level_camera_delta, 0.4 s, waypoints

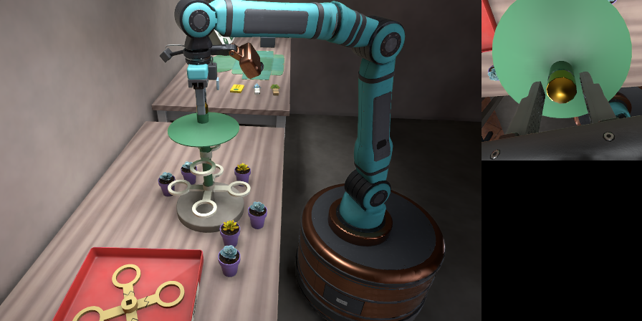R -110 379 829, 0 100 -1, -2 1 100, 42. Base. Camera 747, -1 56 83, 100 1 0

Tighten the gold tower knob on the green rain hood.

R500500500501487500460
